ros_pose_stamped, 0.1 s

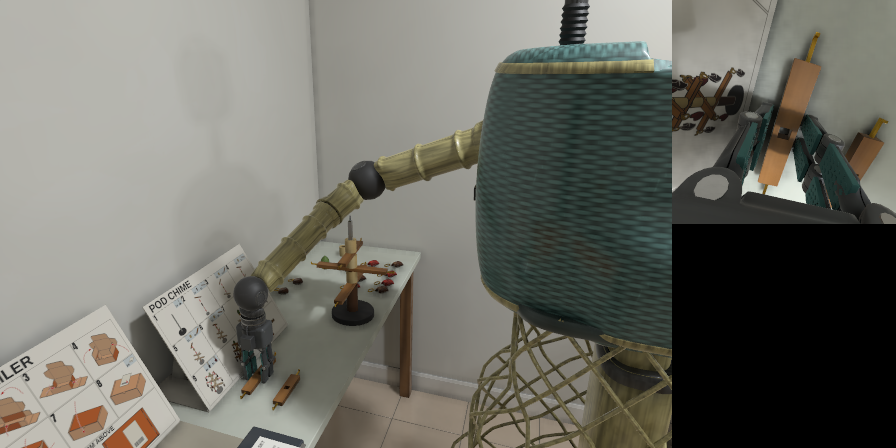R 719 137 19, 0 1 -100, -100 -10 0, 36. Base. Camera 49 1016 803, 41 -85 -33, -91 -42 -4
pose: {position: {x: 0.7187, y: 0.1372, z: 0.0189}, orientation: {x: -0.741, y: 0.671, z: 0.003, w: 0.002}}
gripper: {position: 0.0365}
base: {forward: 0.0000, left: 0.0000, turn_left: 0.000}

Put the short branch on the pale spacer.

pose: {position: {x: 0.7180, y: 0.1376, z: 0.0197}, orientation: {x: -0.741, y: 0.671, z: 0.003, w: 0.003}}
gripper: {position: 0.0005}
